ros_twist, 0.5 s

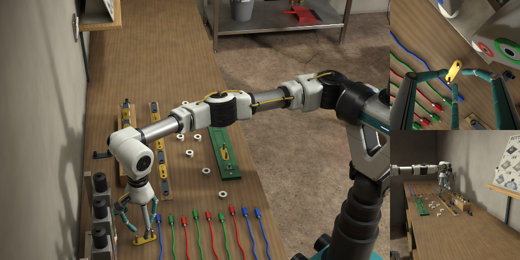R 765 -284 44, 0 1 -100, -27 -96 -1, 38, tips 0 -25 200, 22 13 199, -22 13 200. Base. Camera 1253 581 1185, -49 -62 -61, -78 62 0

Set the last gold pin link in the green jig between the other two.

twist: {linear: {x: 0.000, y: 0.000, z: -0.025}, angular: {x: 0.00, y: 0.00, z: 0.00}}
gripper: {position: 0.038}
thumb: {thumb_x: 0.000, thumb_y: 0.000, thumb_z: 0.000}
index: {index_x: 0.000, index_y: 0.000, index_z: 0.000}
middle: {middle_x: 0.000, middle_y: 0.000, middle_z: 0.000}
cmd_vel: {linear: {x: 0.000, y: 0.000}, angular: {z: 0.000}}
